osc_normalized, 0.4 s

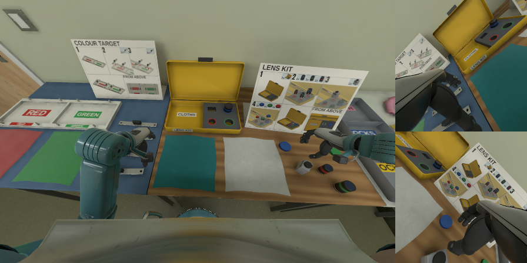R 381 -435 96, 1 0 -100, 100 1 1, 50, tips 15 15 124, 21 79 125, 4 80 125. L 370 184 112, -4 0 -100, -100 0 4, 96, tips 15 12 123, 21 -106 124, 4 -106 125. Base. Head 0 55. Camera 138 0 557, 57 0 -82, 0 -100 0

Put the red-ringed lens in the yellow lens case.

[-0.297, -0.429, -0.055, 0.002, 0.005, -0.011, -0.04, 0.000, 0.000, 0.000, 0.000, 0.000, 0.000, 0.000, 0.000, 0.000, 0.000, 0.000, 0.000, 0.000, 0.000, 0.000, -1.00, 0.000, 0.000, 0.000, 0.000, 0.000, 0.000, 0.000, 0.000, 0.000, 0.000, 0.000, 0.000, 0.000, 0.000]
